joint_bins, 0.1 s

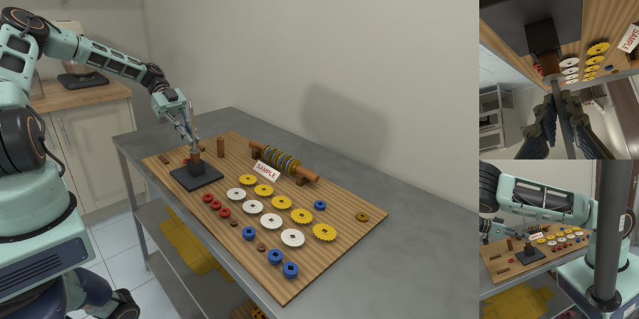R joints -78 66 -58 89 0 79 116, 445 131 147, 1 -87 -50, 100 1 0, 10. Torso joints 394. Base. Camera 92 -548 510, 54 68 -50, 79 -62 1

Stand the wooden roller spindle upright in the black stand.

128 128 128 128 128 128 128 63 128 128 128 128
